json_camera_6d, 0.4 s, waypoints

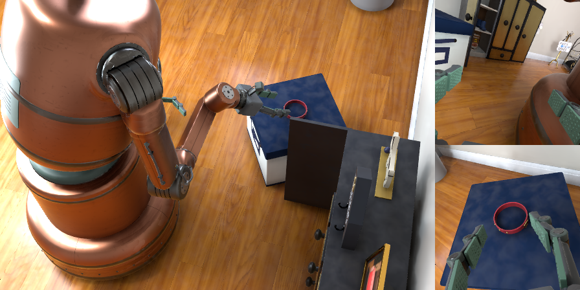R 207 -141 1981, 74 3 67, 44 73 -53, 77. L -176 -76 2101, 64 65 -41, -77 51 -39, 138. Camera 1877, -6 -57 -82
{"right": {"position": [0.207, -0.141, 1.981], "rotation": [0.502, -0.685, -0.528, 0.441, 0.728, -0.525], "gripper": 0.077}, "left": {"position": [-0.176, -0.076, 2.101], "rotation": [0.044, -0.562, -0.826, -0.770, 0.508, -0.387], "gripper": 0.138}}

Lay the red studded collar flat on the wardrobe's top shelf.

{"right": {"position": [0.264, -0.133, 2.030], "rotation": [0.295, -0.707, -0.643, 0.544, 0.677, -0.495], "gripper": 0.108}, "left": {"position": [-0.176, -0.076, 2.101], "rotation": [0.044, -0.563, -0.826, -0.770, 0.508, -0.387], "gripper": 0.138}}
